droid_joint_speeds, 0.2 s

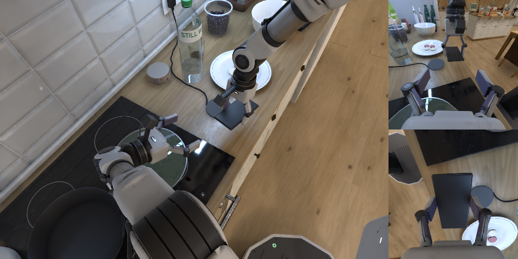R joints 137 10 107 1 -29 -86, 543 -275 104, 3 12 -99, 98 -19 1, 71. L joints 109 -16 58 80 -87 -131, 607 -111 172, -33 -91 -26, -94 34 0, 96. Torso joints 703. Camera 373 155 729, 33 -42 -85, -83 -55 -5

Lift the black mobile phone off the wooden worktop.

[0.05, -0.49, -0.21, 0.98, -0.24, -0.19, 0.36, 0.00, 0.00, 0.00, 0.00, 0.00, 0.00, 0.00, 0.000]
